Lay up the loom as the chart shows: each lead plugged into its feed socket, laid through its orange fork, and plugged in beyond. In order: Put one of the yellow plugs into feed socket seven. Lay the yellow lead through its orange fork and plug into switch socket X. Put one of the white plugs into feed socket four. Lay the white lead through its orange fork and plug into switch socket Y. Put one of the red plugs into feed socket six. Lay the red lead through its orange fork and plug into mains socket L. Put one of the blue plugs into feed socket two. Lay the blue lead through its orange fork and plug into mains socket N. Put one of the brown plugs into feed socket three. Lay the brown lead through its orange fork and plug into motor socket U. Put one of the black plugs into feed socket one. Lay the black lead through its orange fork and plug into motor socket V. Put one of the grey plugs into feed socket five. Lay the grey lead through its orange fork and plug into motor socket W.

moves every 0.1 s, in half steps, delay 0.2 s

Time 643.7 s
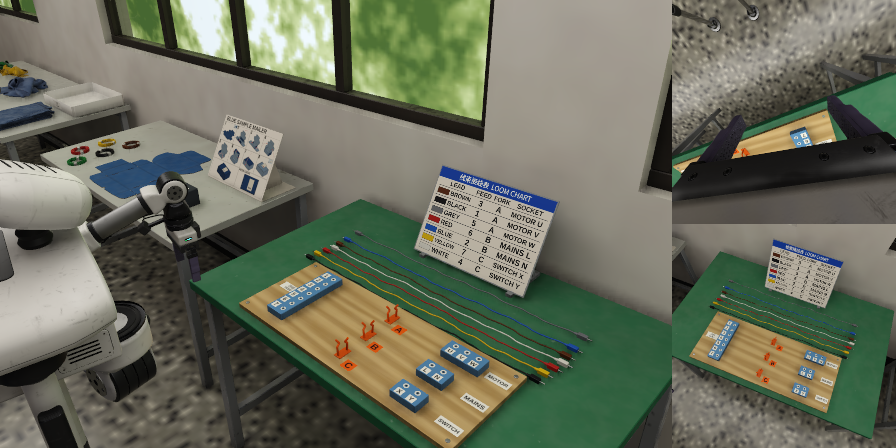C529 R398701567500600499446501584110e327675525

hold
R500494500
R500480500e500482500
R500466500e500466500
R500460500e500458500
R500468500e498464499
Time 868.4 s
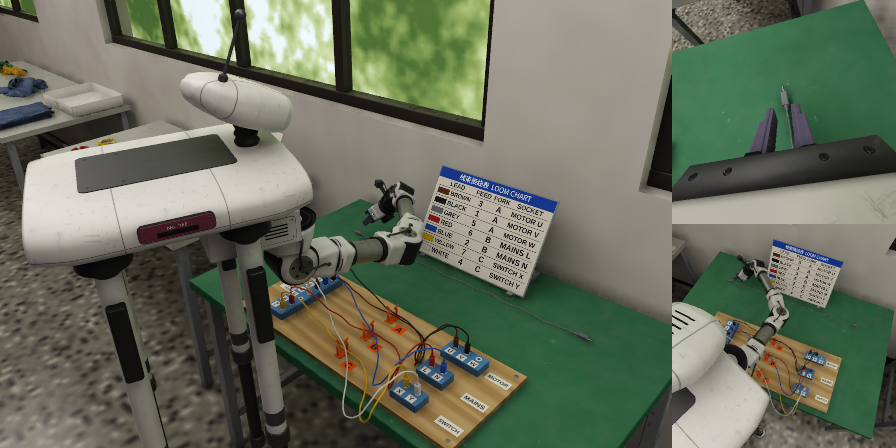C529 R519753714451571551572500569021e540705594

R500502500
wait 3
R493506506
R483516515
R472530525501500503500
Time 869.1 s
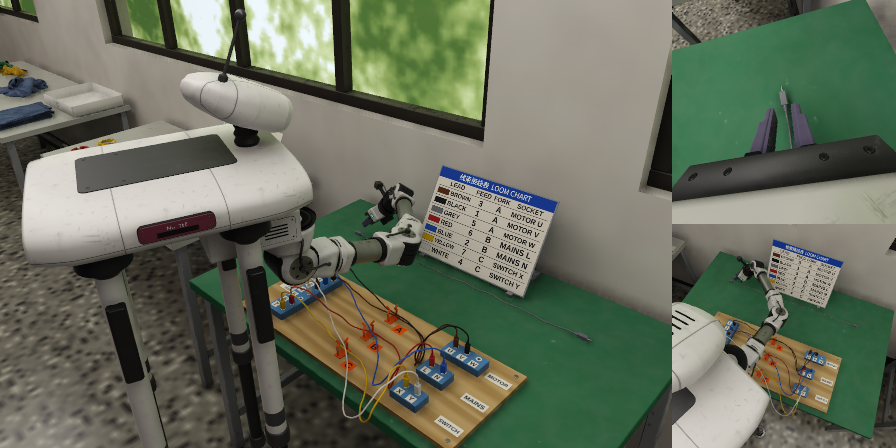C529 R519753714451571551572500569021e539705594

R467540532
R471542529
R478538521
R489528511
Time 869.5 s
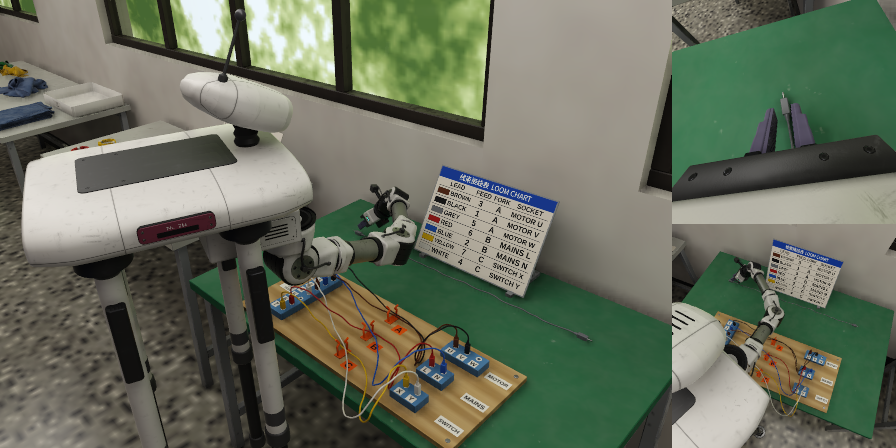C529 R514759719450570551572501569021e535708599

R494518504
R499508502
hold
hold
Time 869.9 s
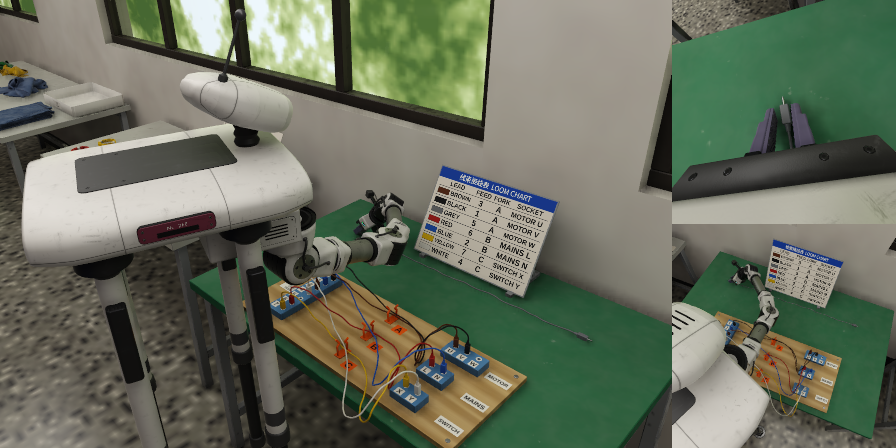C529 R510765721451570551572501569021e530710602

R500500500500500500479
hold
hold
hold
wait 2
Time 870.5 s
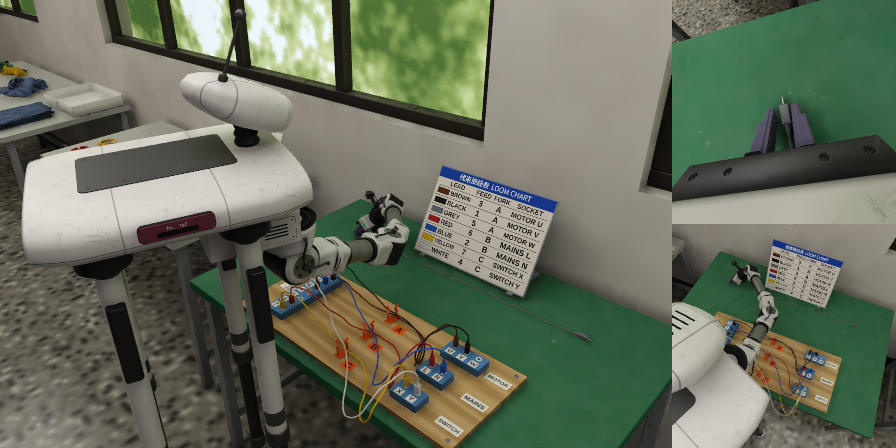C529 R511766722451570551572500569016e530710602

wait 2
R500486500
R502468496497500497500
R507442483489500489500
R507428468483500484500
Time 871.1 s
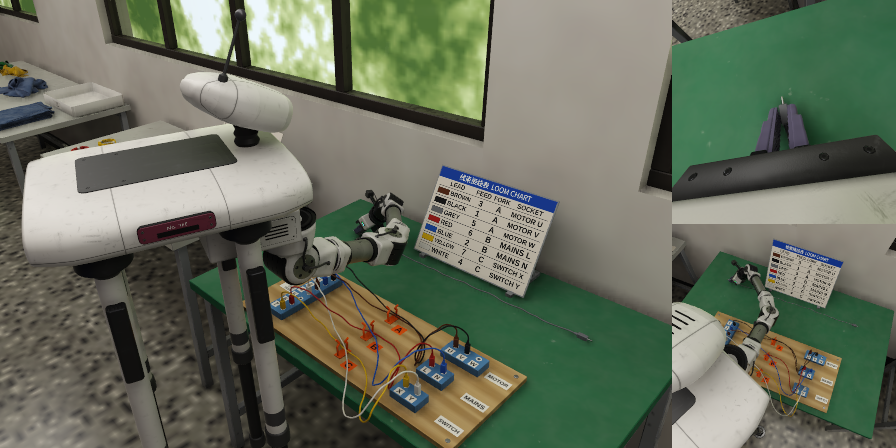C529 R510764722451570551572500569012e531710602

R493430443477498477500
R475446420471498475500
R461458406468500472500
R454464398468500472500
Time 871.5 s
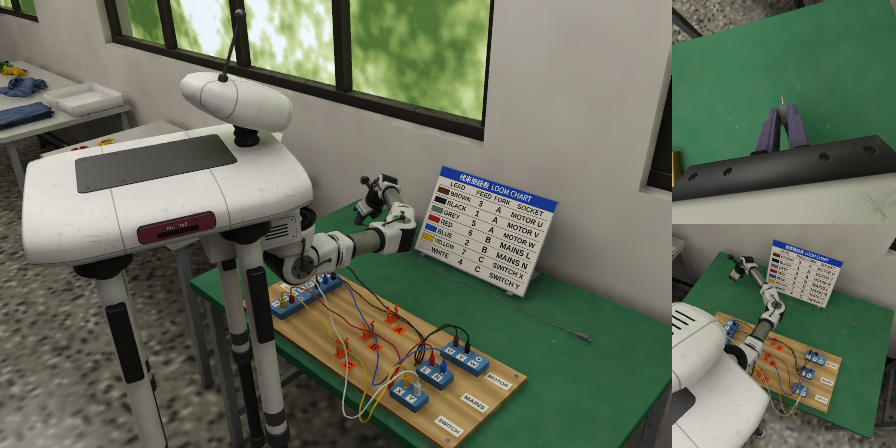C529 R509749711463584539572500569012e540694597

R451468395468500472500
R451468393468500474500
R451466395468500474500
R449464394468498474500
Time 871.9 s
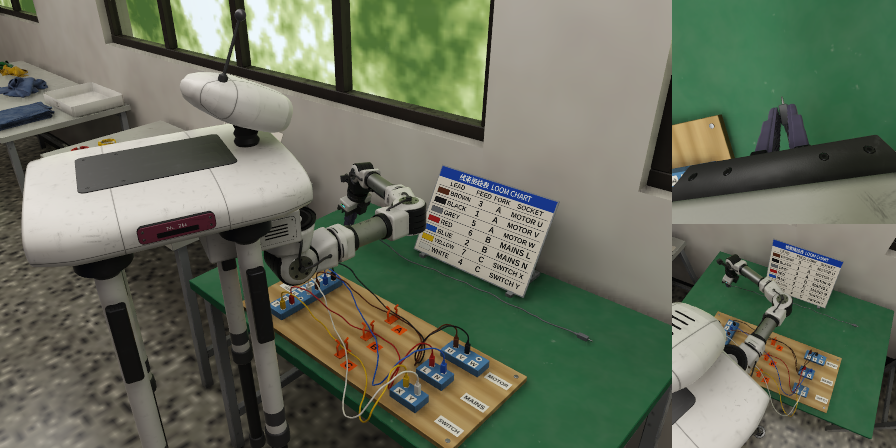C529 R501743692480595523573499569012e544682594

R449464394468498472500
R449466394468500472500
R449470394468500472500
R451476395468500474500
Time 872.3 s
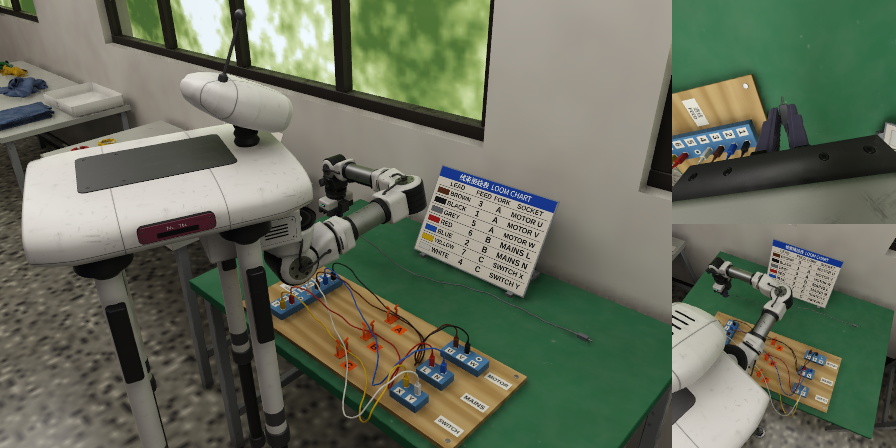C529 R492735670500600502572499569012e543667594

R449486394468500474500
R449492394468500474500
R449502394470500472500
R449510394470500472500
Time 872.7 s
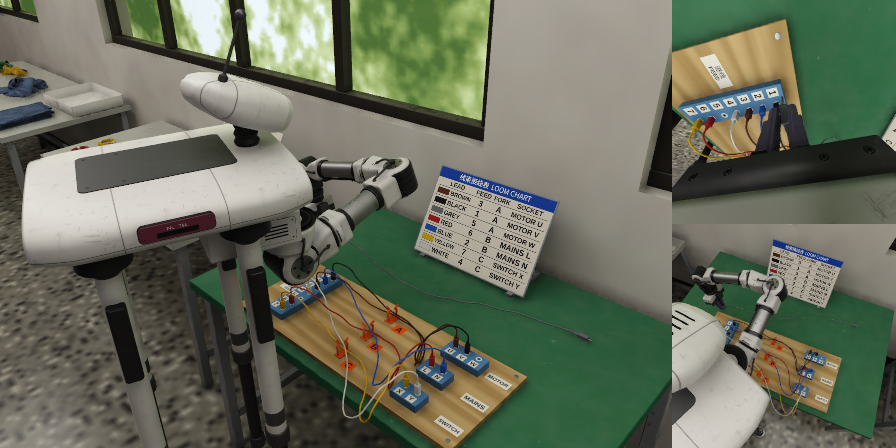C529 R482731648519596481572499569012e537657598

R449518394468500472500
R449524399468500474500
R453532409472502478500
R461536423478502480500
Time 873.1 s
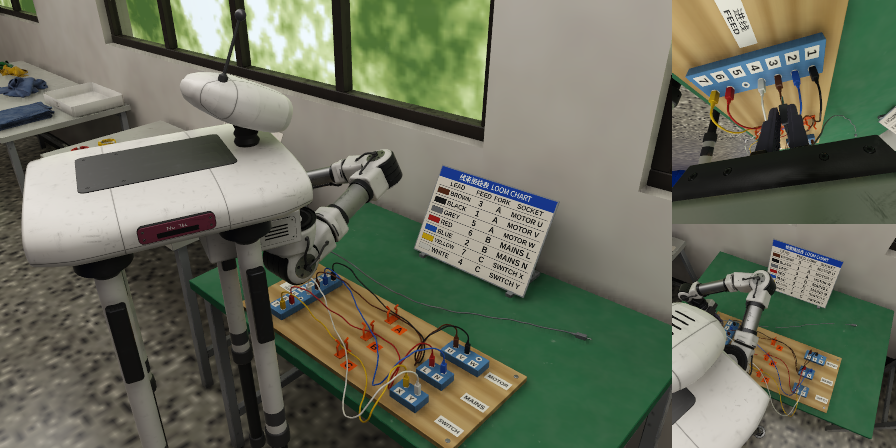C529 R472733626538584462572499569012e527654607

R471542445484500487500
R482546466489500491500
R491538485
R497526497
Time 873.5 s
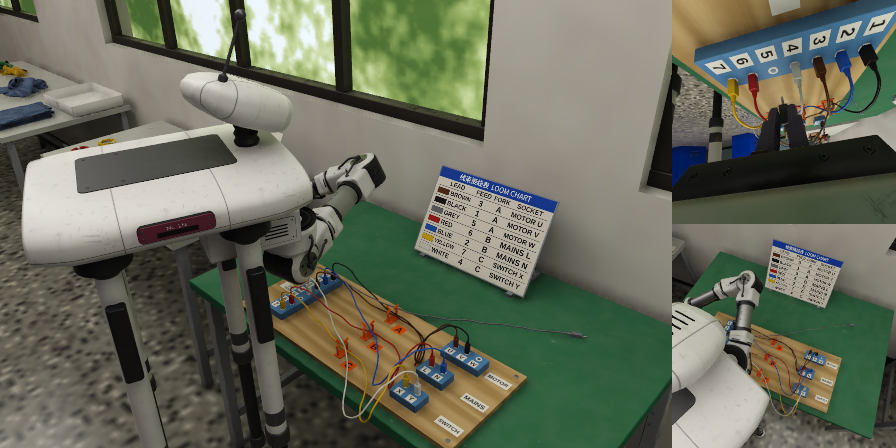C529 R465741612548572450572499569012e517660617

R500512500
R500504500
hold
hold
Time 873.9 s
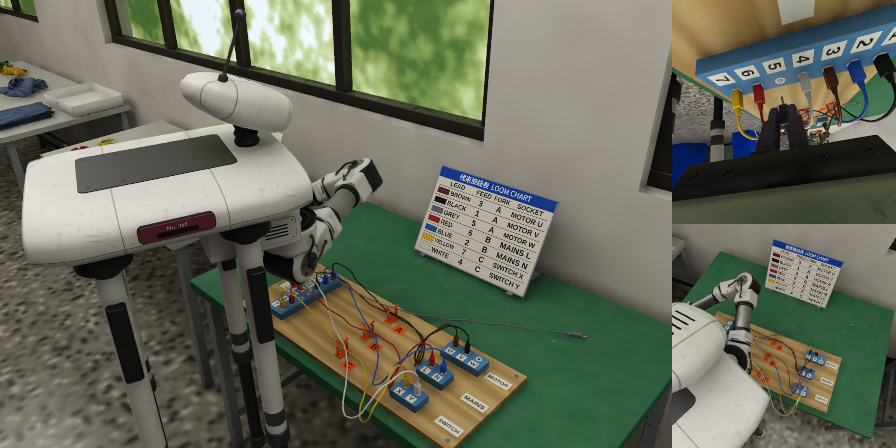C529 R464746611549571449572500569012e515665620

R498506504
R498514506
R498522506
R498526506
R498526504
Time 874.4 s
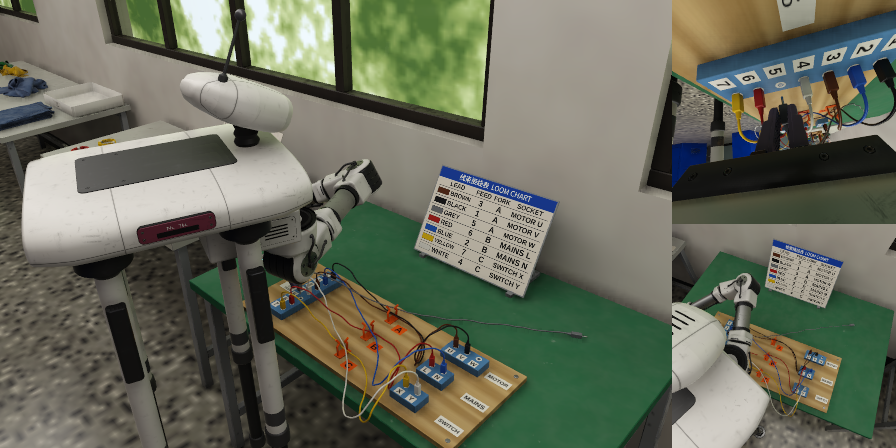C529 R464748612549571449572500569012e515666620

R499524502
R500524500
R499526502
R499524502
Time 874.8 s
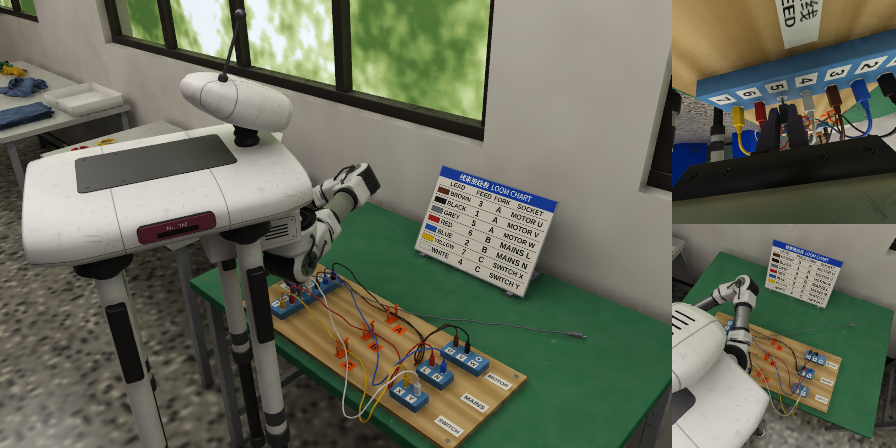C529 R464752612549570449572500569012e513669621

R499522502
hold
hold
R499508502
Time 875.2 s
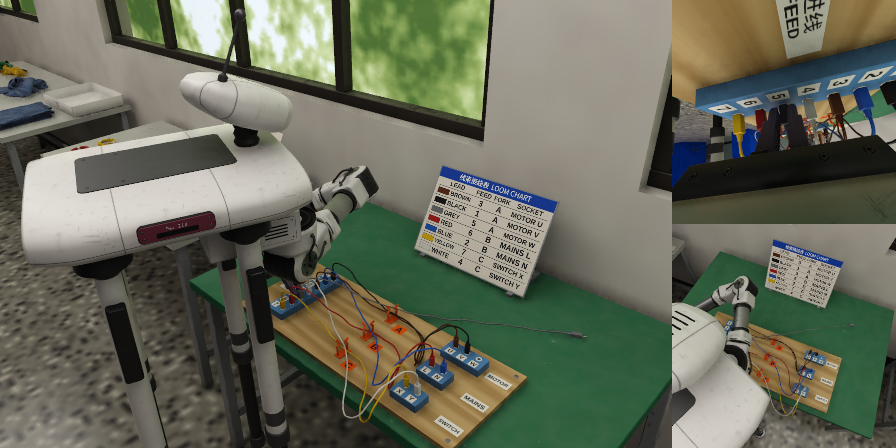C529 R464755612550569448572499569012e512671622

R499504502
R499500502
R499496502
hold
R499496502
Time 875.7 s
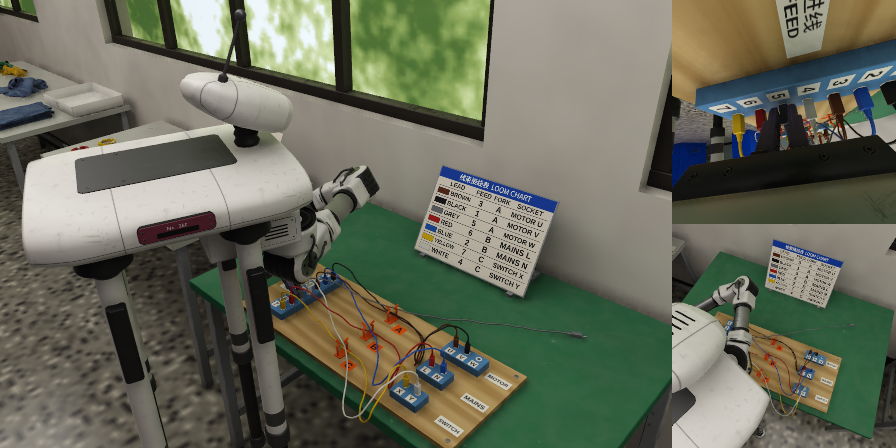C529 R464755612549570449572500569012e513671622

hold
hold
R499496502500500500510
R499496502500500500509
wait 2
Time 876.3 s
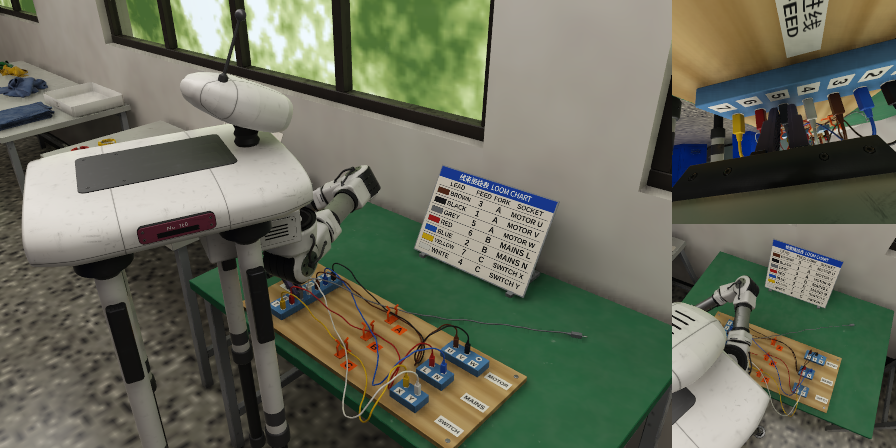C529 R464755612548571449572500569012e514671621

hold
hold
R497496501
R496488505
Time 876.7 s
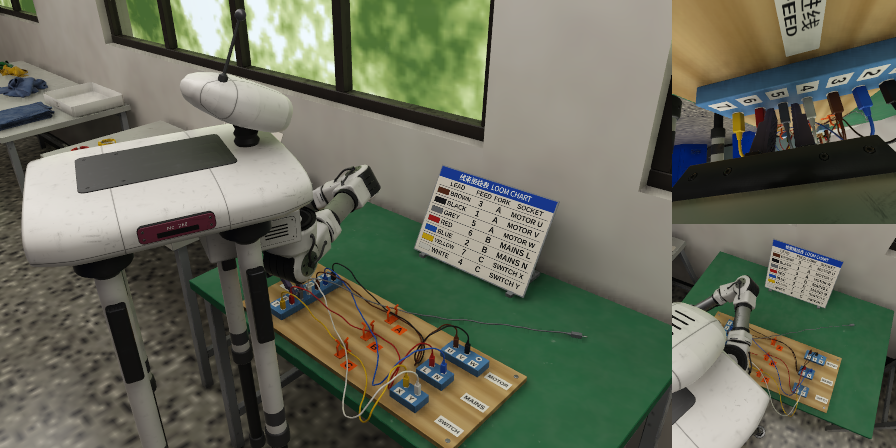C529 R464754612549571449572500569021e513670621

R489472511
R484456517e479454504
R490442518503502497500e479430498
R505434515506508496500e493428486
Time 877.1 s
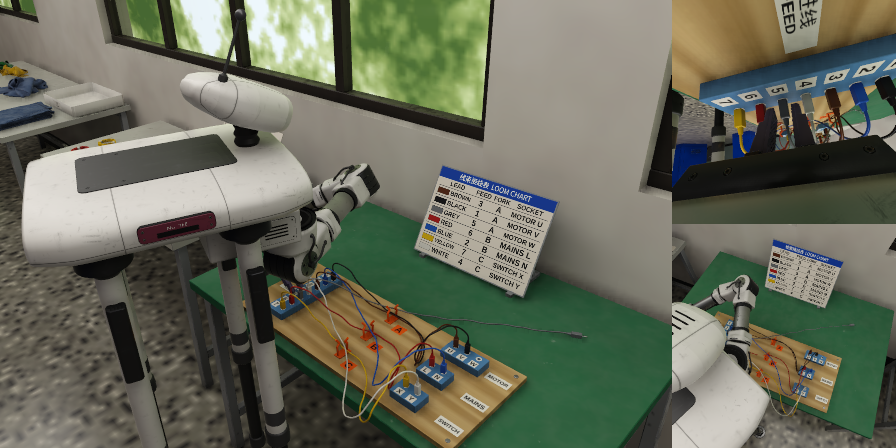C529 R463751613549571449572500569021e513669622

R526434506511514494500e517432470
R548434500515520489500e544446456
R566438493521524487500e559448442
R578444489521526485500e562442430
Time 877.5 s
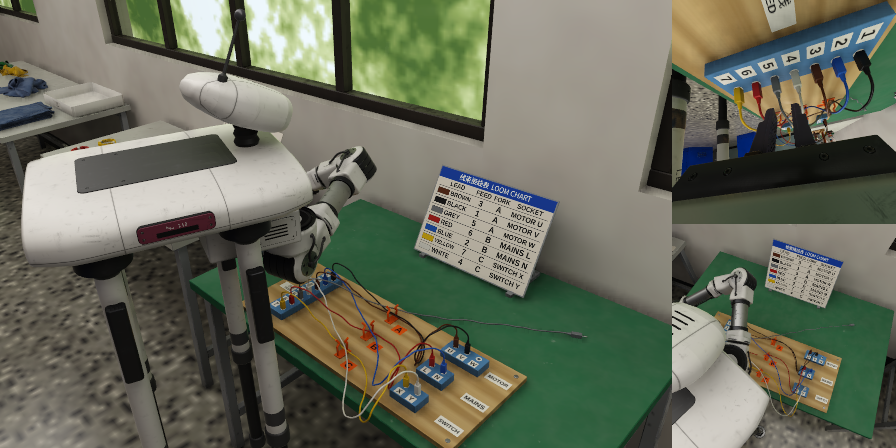C529 R463738616548572450576495565021e512654619

R587454489522528483500e562450424
R592464488522528483500e572478422
R596472488522528483500e573492418
R599480487524528484500e562484413
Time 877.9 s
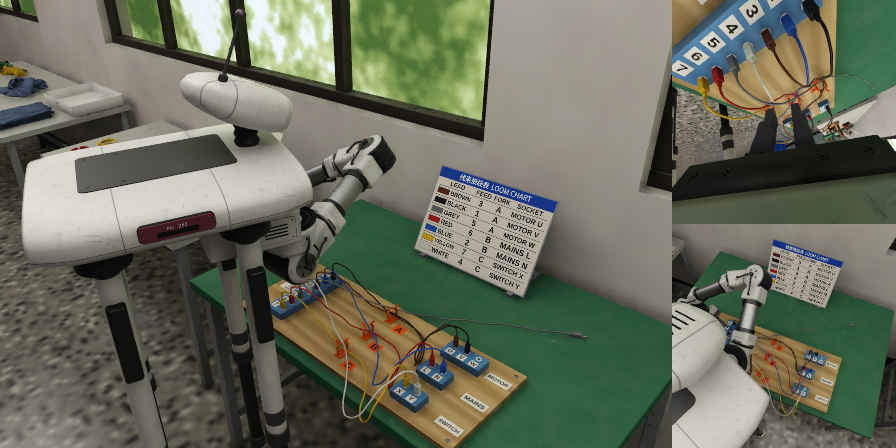C529 R479727615546575453585477548021e524643605

R601486486524528484500e557492411
R603490487522528483500e557502411
R603496487522528483500e548502412
R605496487524528484500e531484411
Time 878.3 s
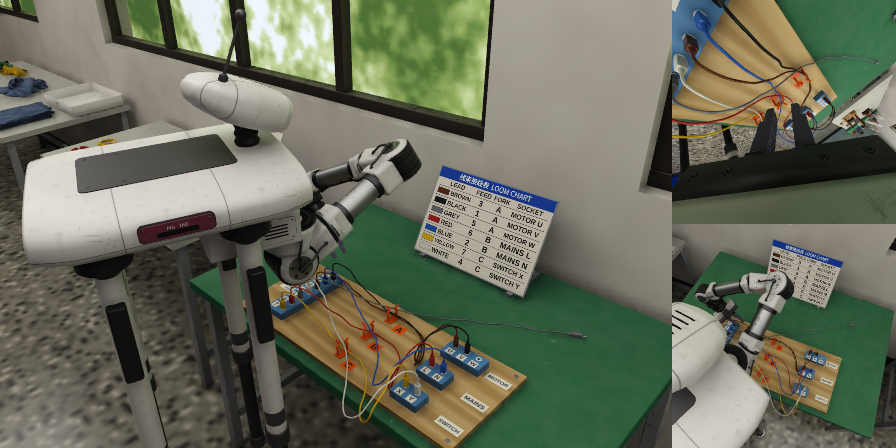C529 R499722612546578457589461524021e539641586

R603494487524526484500e531498409
R601494486524526484500e535518411
R600498483524528484500e526514416
R600500483522528483500e513496421
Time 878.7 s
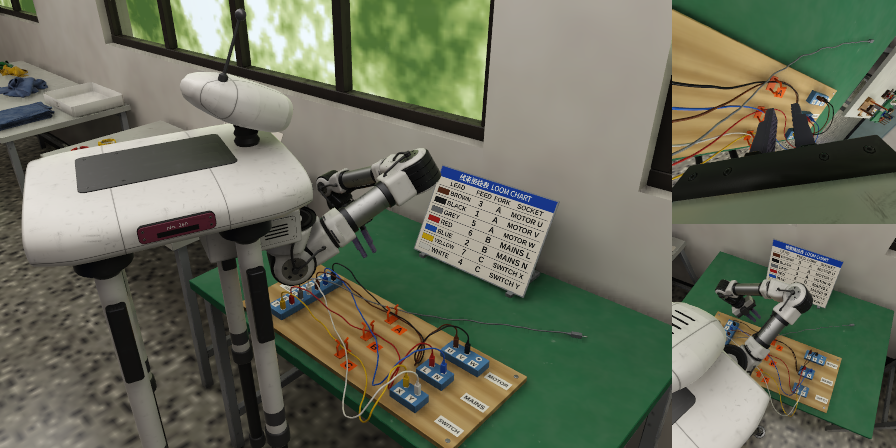C529 R521721609546580461586449499021e547640567

R598502482522528483500e506494429
R596502482524526484500e503496430
R595504481524526484500e506506433
R594504478524528484500e514536434
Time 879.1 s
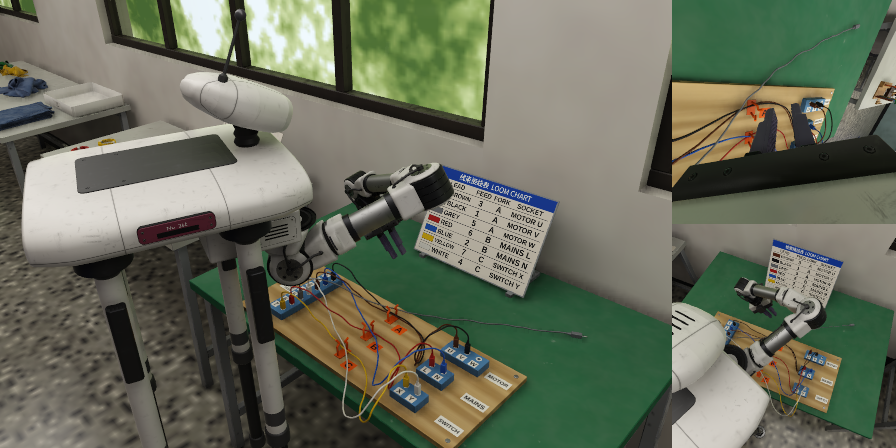C529 R542721606548580465577442473021e551641550

R592506478524528484500e514542434
R590510477524528484500
R588510476525526482500
R586510475525526482500
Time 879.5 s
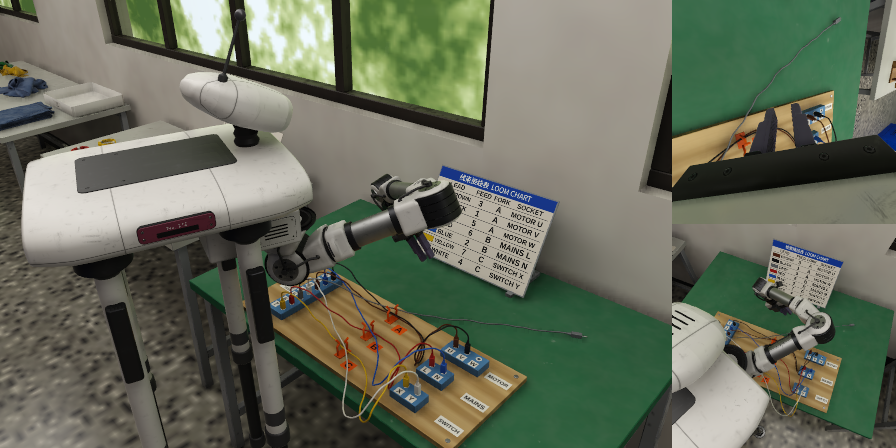C529 R561722601550581469562442448021e553647536

R587512473524528484500
R585514473524528484500
R583516472524528484500
R581518471524526484500
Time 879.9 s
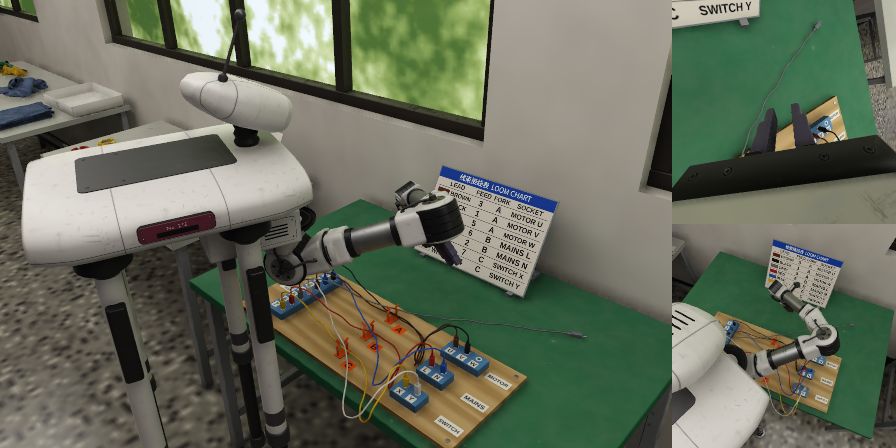C529 R580724596553580472543446428021e553650526

R581518471524526484500
R580518470524528484500
R580518470524528484500
R580518468524528484500
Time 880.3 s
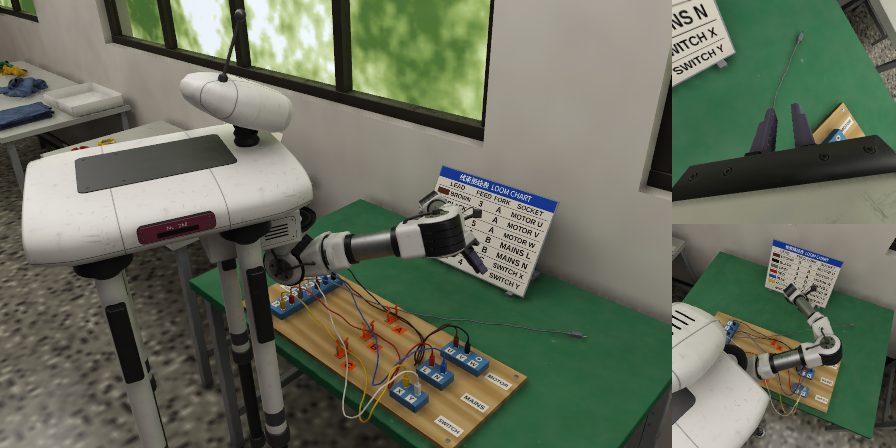C529 R599728589557578475519458411021e553657517

R580518468522528483500
R580518470524526484500
R580518470524526484500
R580518468524526484500e502524494
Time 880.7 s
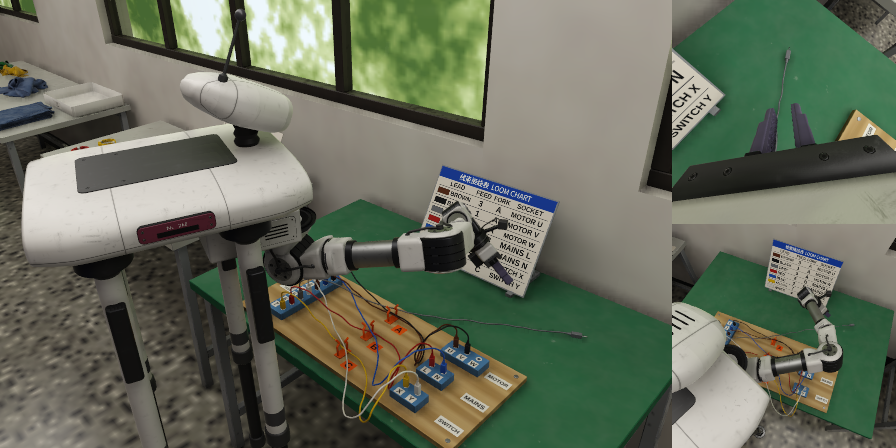C529 R614732584561576476498471404021e553662514

R577522471521526485500e505522504
R571526475519522486500
R563534479515518489500
R556542480513514490500
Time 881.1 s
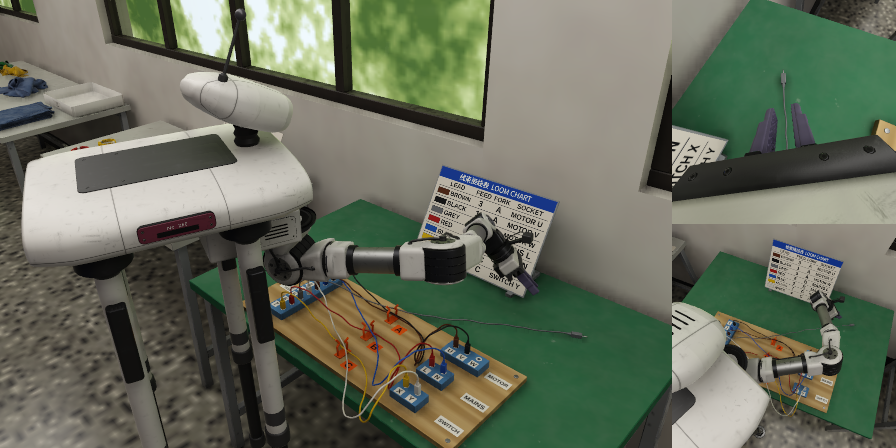C529 R632737577564573476475490404021e554670513

R546550482509508493500
R538554488505504498500
R529548493
R517536496501500498500
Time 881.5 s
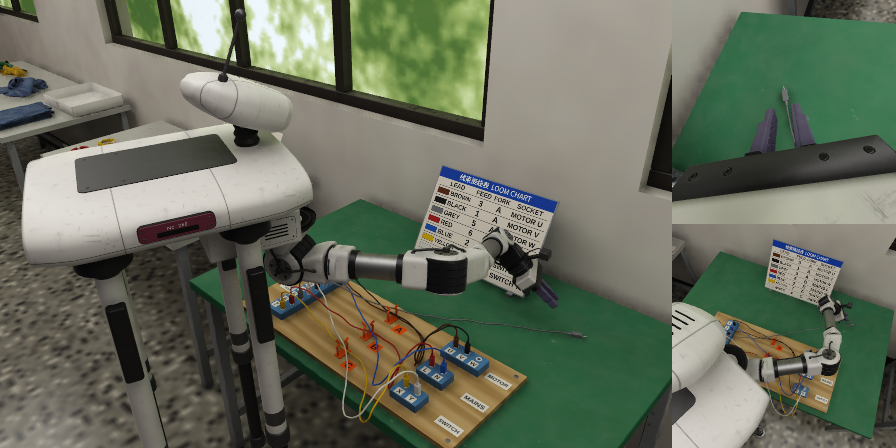C529 R643746572566571476466500406021e555678515

R508522497
hold
hold
R500500500
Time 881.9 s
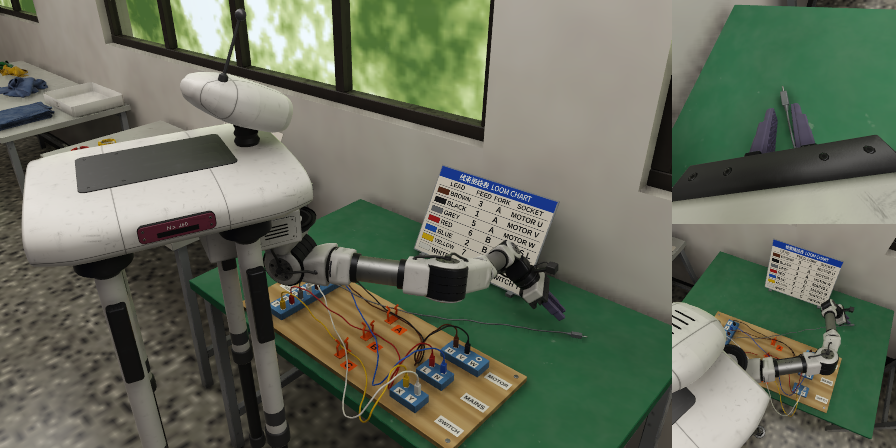C529 R647753571566571476465500406021e556682517

hold
R505504498
R515512495
R527524492
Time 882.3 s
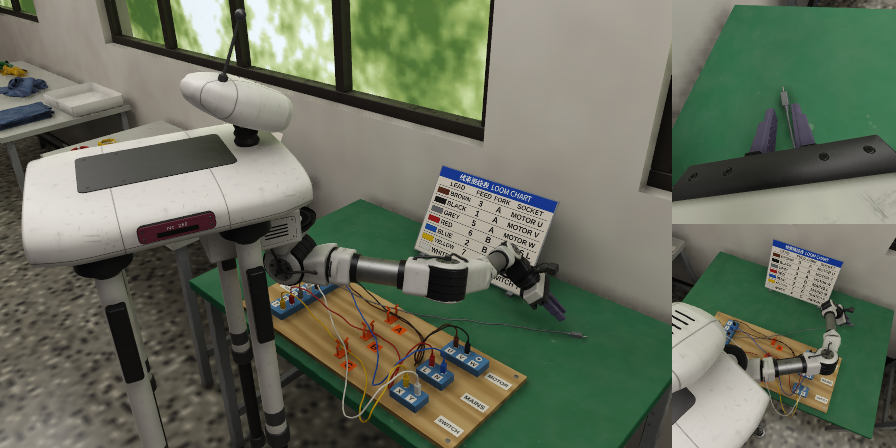C529 R647753571567571476465500406021e556682517

R540536486
R541542485
R533542488
R522534494500500500500
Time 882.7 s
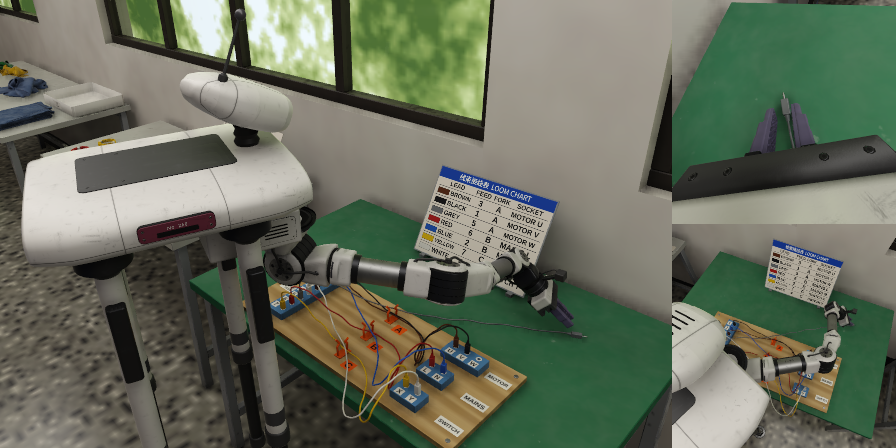C529 R653759569566571476465500406021e556685519

R510526496
R504514500
R500506500
hold
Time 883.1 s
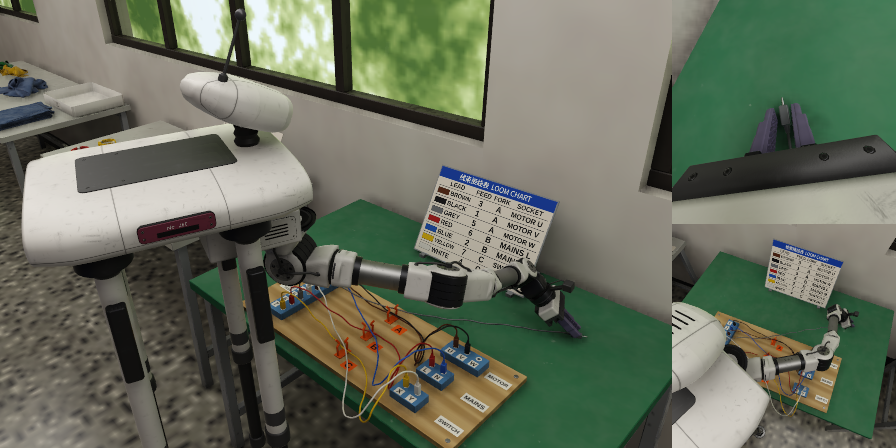C529 R657765568566571475465500406021e557691523

R501500498500500500479
hold
hold
hold
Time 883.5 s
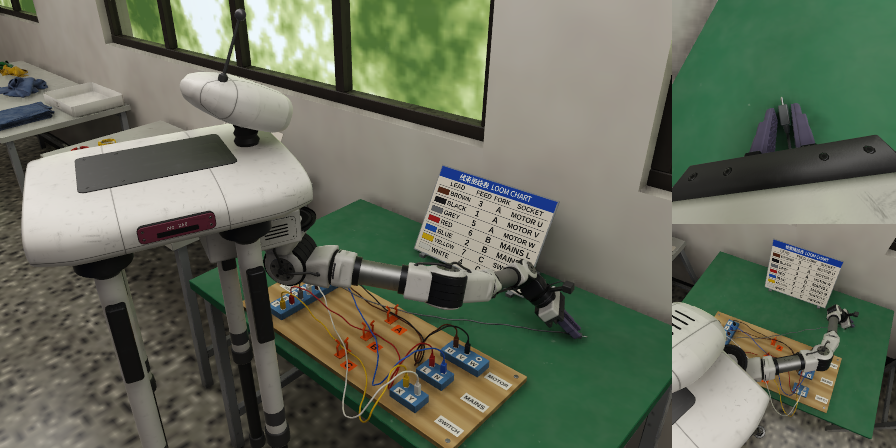C529 R657766567566571475465500406021e557691524

hold
hold
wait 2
R497486501
R492470503499500502500
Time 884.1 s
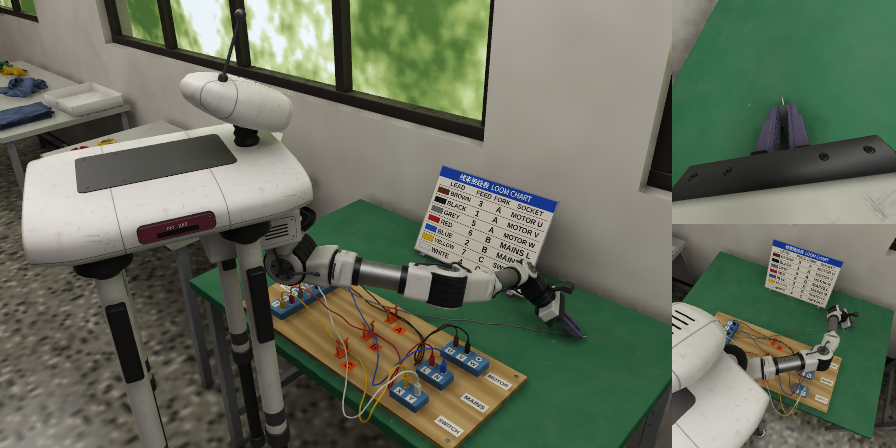C529 R657766568566571476465500406012e557691524

R484442506500500504500
R477418508502500510500
R469402507505500513500e497434471
R465396505506500516500e492428473
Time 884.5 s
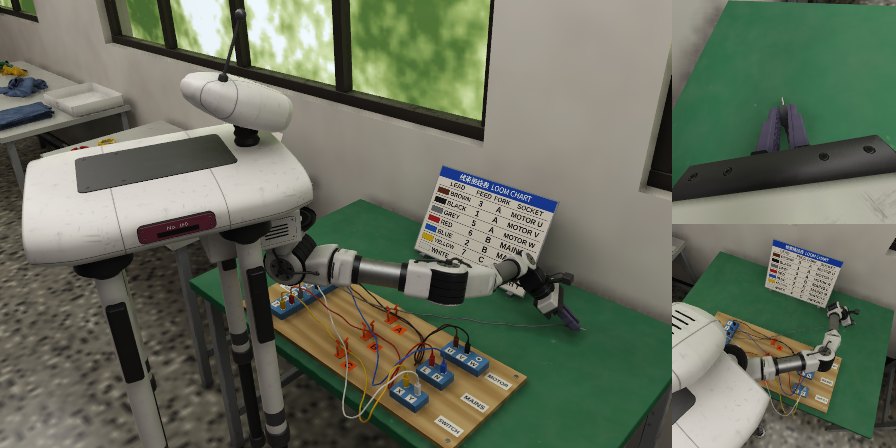C529 R655757569565572476465500406012e557687522

R463394500504498517500
R462394497504498517500
R462394493506500518500
R460394492506500518500
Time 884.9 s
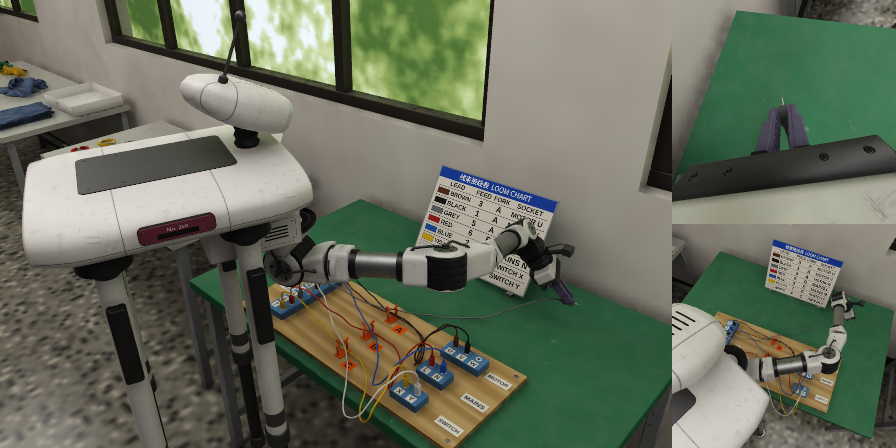C529 R648736569557579479466499406012e555674516

R461394490506498518500
R461394490506498516500
R461394490506500516500
R461394490504500517500
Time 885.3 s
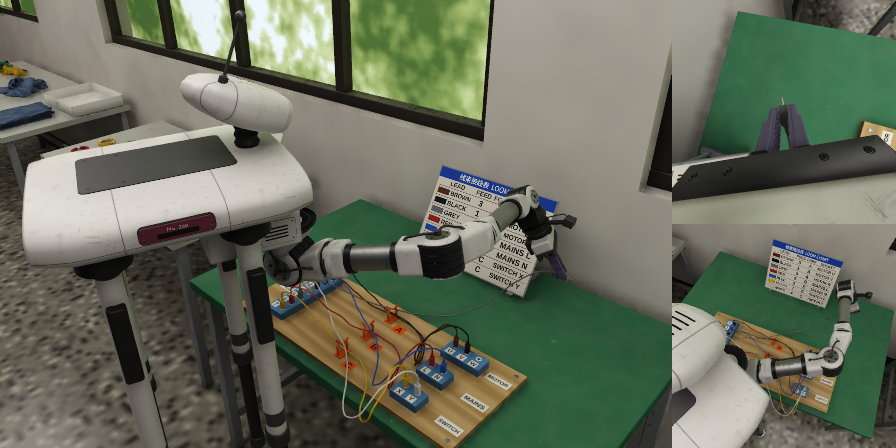C529 R639711567546587484467500406012e550659509

R463394491504500517500
R462396493506498518500
R463402491506498516500
R467410491505500515500
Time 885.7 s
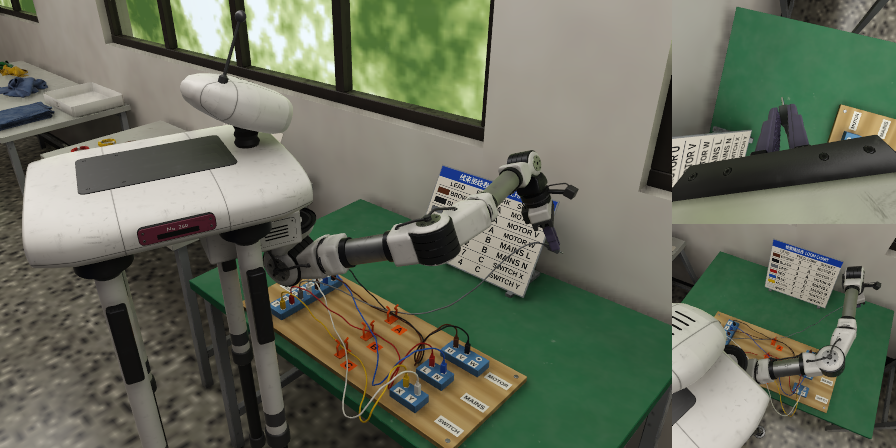C529 R632692565538592486467499405012e548651509

R473422493504500512500
R476432496502500510500
R480448496503500508500
R484458496501500507500
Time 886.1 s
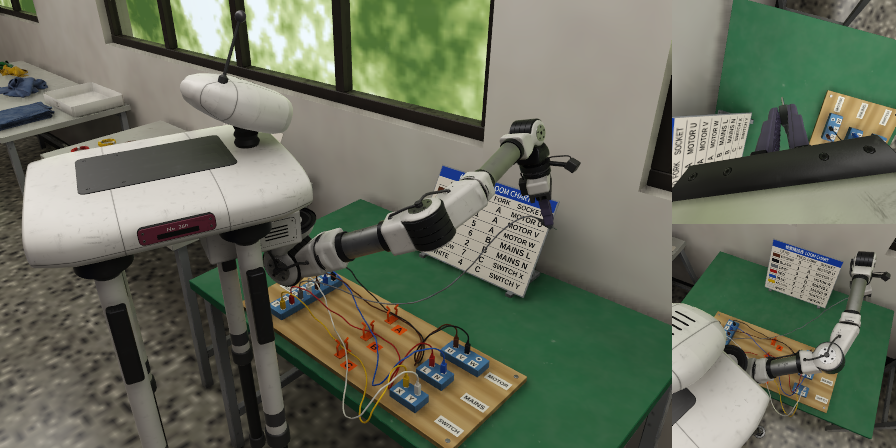C529 R625674564529595490468500405012e545643510

R490472498
R494482500501500503500
hold
hold
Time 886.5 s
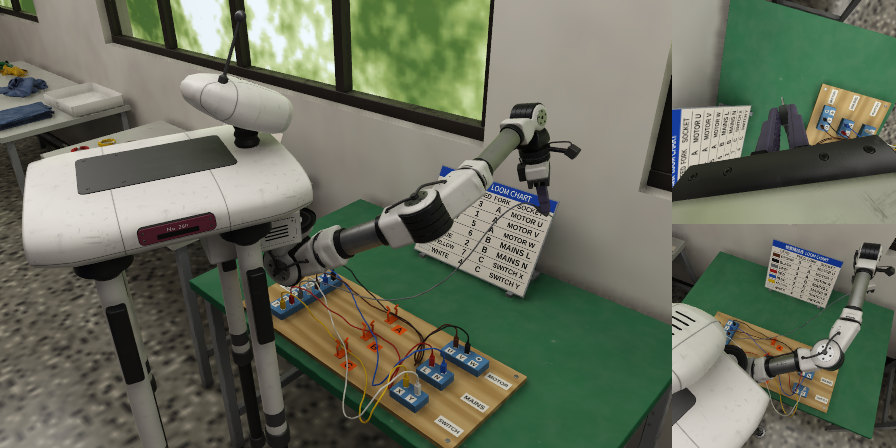C529 R622666563525596491468499405012e543639512

hold
R500500500
hold
hold
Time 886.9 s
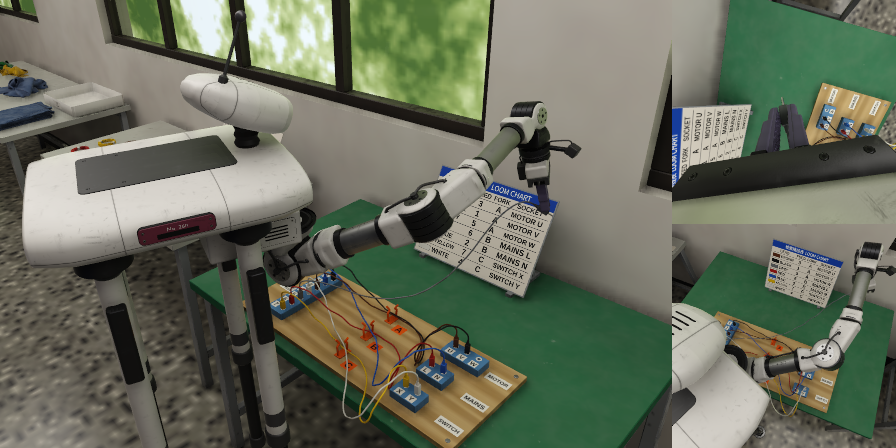C529 R622665563524597492468500405012e543639512

hold
hold
hold
R499518497
R499538497
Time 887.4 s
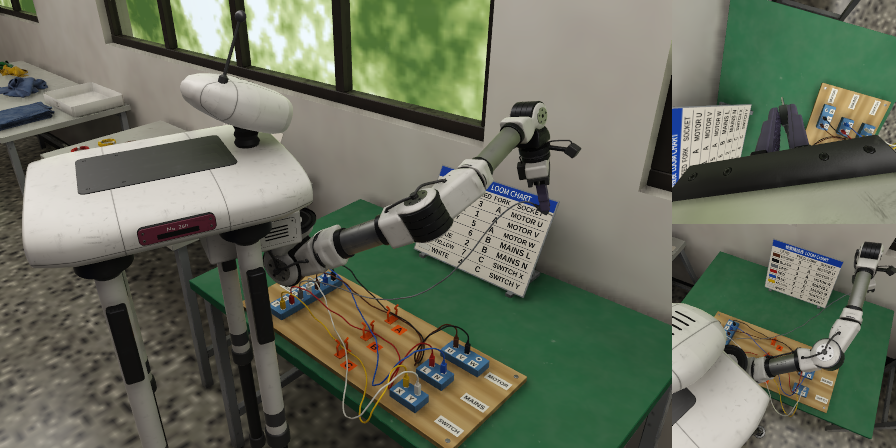C529 R622665563524597492468500405012e543638512

R499558497
R501566498
R498570495501500503500
R493566486501500507500
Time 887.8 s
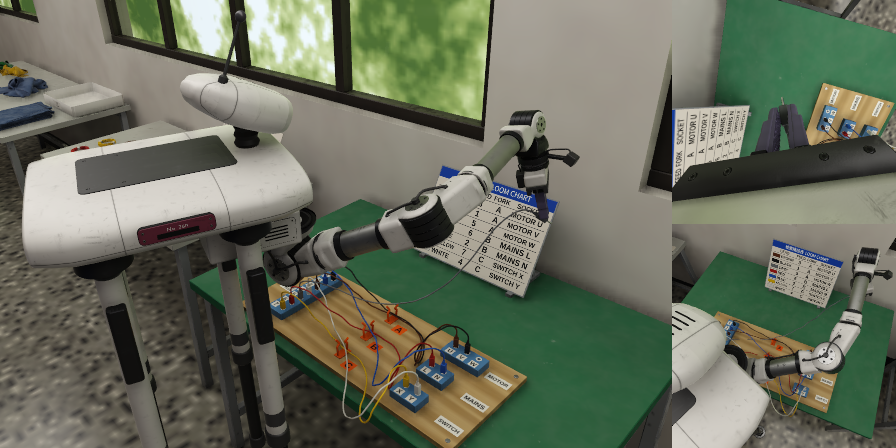C529 R622672563525597491468500405012e543641509

R481554468505498515500
R466540451510498524500
R456528434511500531500
R452522428511498537500
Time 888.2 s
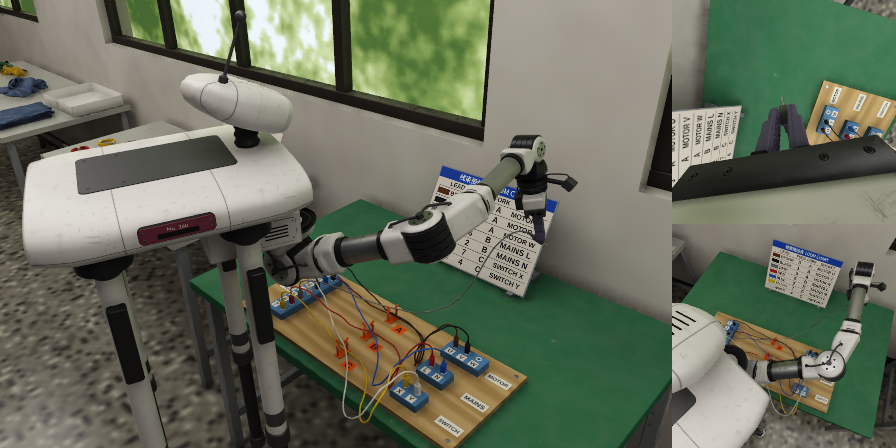C529 R620686560520598493469499405012e544647503

R449518431510498539500
R446518438512498540500
R438518450512498538500e484508470
R436518462511498537500e480492474
